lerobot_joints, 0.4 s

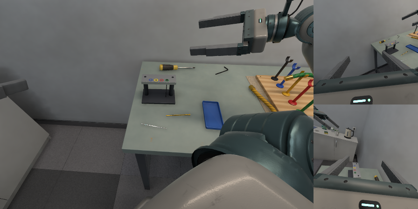R joints -50 54 94 140 -66 57 -19, 364 -447 1089, 86 43 -26, 49 -85 19, 128. L joints 66 45 -40 132 -102 60 18, 551 46 1075, 43 -83 -37, -89 -45 -1, 128. Torso joints 562. Camera 111 -53 1284, 50 -44 -75, -66 -75 0
{"right_j1.pos": -49.6, "right_j2.pos": 53.6, "right_j3.pos": 93.6, "right_j4.pos": 139.6, "right_j5.pos": -65.5, "right_j6.pos": 57.3, "right_j7.pos": -19.4, "right_grip.pos": 100, "left_j1.pos": 66.5, "left_j2.pos": 44.8, "left_j3.pos": -40.2, "left_j4.pos": 131.8, "left_j5.pos": -102.1, "left_j6.pos": 59.5, "left_j7.pos": 18.0, "left_grip.pos": 100, "t1.pos": 561.6}

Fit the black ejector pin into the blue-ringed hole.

{"right_j1.pos": -49.2, "right_j2.pos": 57.9, "right_j3.pos": 94.3, "right_j4.pos": 139.3, "right_j5.pos": -67.8, "right_j6.pos": 62.9, "right_j7.pos": -15.2, "right_grip.pos": 77, "left_j1.pos": 66.6, "left_j2.pos": 44.7, "left_j3.pos": -40.3, "left_j4.pos": 131.6, "left_j5.pos": -102.0, "left_j6.pos": 59.6, "left_j7.pos": 17.9, "left_grip.pos": 100, "t1.pos": 561.1}
